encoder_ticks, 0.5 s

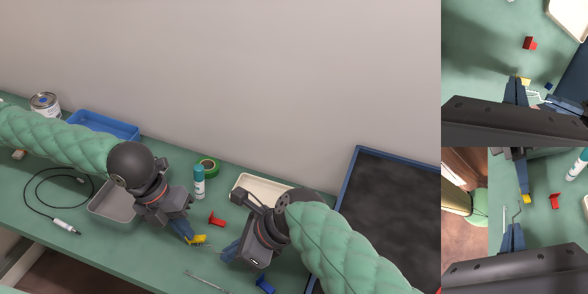R joints 4 93 -30 123 116 -53 101, 496 -441 867, -3 58 -81, 100 6 0, 2. L joints 61 6 -87 107 53 -70 102, 531 -336 840, 8 -47 -88, 4 -88 47, 1. Torso joints 686. Camera 10 -606 1619, 69 26 -68, 36 -93 1
2092,3110,1704,3448,3370,1450,3199,2,2747,2119,1057,3266,2656,1249,3213,1,686

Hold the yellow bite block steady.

2093,3109,1706,3448,3362,1454,3206,0,2747,2119,1057,3266,2656,1249,3213,0,686
